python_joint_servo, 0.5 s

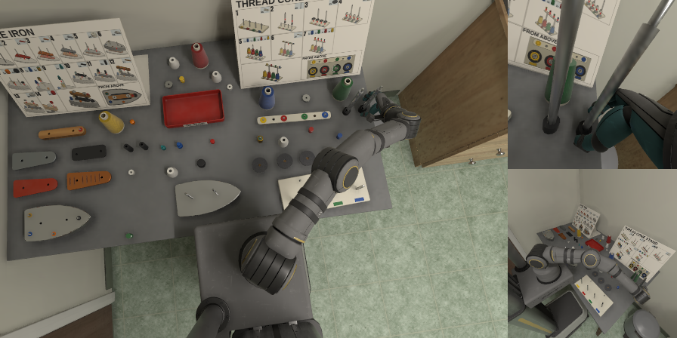R joints 39 80 -35 50 90 58 -67, 496 -403 32, 14 35 -93, 92 -38 0, 42, tips 13 12 104, 18 67 105, 3 67 105. Torso joints 594. Base. Camera 125 27 1095, 19 -3 -98, -14 -99 0
arm.servo_j([0.689, 1.392, -0.610, 0.868, 1.574, 1.008, -1.161])
arm.gripper.move(0.042)
arm.move_thumb(0.013, 0.012, 0.104)
arm.move_index(0.018, 0.067, 0.105)
arm.move_middle(0.003, 0.067, 0.105)
torso.move(0.594)
base.move(0.000, 0.000, 0.000)

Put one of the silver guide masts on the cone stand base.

arm.servo_j([0.706, 1.437, -0.595, 0.828, 1.581, 0.989, -1.170])
arm.gripper.move(0.016)
arm.move_thumb(0.013, 0.026, 0.104)
arm.move_index(0.018, 0.052, 0.105)
arm.move_middle(0.004, 0.053, 0.105)
